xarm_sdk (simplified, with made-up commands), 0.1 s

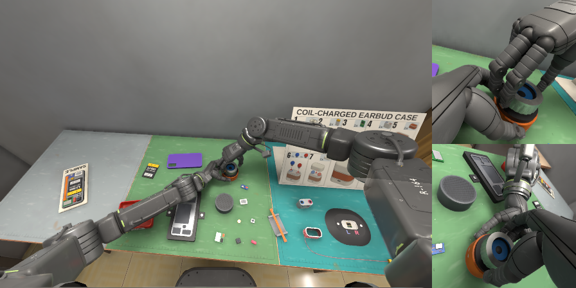R 494 -59 856, 1 -1 -100, -30 96 -1, 58, tips 13 4 105, 20 75 105, 5 75 106, -8 34 55, -18 33 48. L 493 -45 822, 9 -86 -50, -99 -10 0, 57, tips 13 -4 105, 20 -74 105, 5 -73 105, -8 -35 47, -18 -35 43. Base. Camera 130 -1 1439, 64 0 -77, 0 -100 0
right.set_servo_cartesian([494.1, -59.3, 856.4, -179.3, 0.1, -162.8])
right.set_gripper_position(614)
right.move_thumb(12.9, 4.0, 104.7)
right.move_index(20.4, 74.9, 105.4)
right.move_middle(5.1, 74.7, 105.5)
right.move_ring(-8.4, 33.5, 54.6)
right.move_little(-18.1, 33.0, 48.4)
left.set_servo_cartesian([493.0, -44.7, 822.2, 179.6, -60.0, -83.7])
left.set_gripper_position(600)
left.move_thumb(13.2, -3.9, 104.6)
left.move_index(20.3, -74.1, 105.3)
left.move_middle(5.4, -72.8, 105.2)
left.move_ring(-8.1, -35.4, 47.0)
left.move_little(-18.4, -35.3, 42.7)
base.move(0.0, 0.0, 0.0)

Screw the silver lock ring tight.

right.set_servo_cartesian([493.2, -57.0, 857.6, -180.0, -0.1, -138.8])
right.set_gripper_position(562)
right.move_thumb(12.9, 8.0, 104.7)
right.move_index(19.4, 69.9, 105.4)
right.move_middle(5.1, 69.7, 105.5)
right.move_ring(-8.4, 33.6, 55.6)
right.move_little(-18.1, 33.0, 50.4)
left.set_servo_cartesian([493.8, -44.5, 821.5, 179.6, -60.1, -83.8])
left.set_gripper_position(442)
left.move_thumb(16.1, -49.4, 91.8)
left.move_index(18.1, -47.8, 101.3)
left.move_middle(4.8, -53.7, 101.1)
left.move_ring(-8.1, -35.5, 46.8)
left.move_little(-18.2, -35.3, 42.6)
base.move(0.0, 0.1, 0.0)
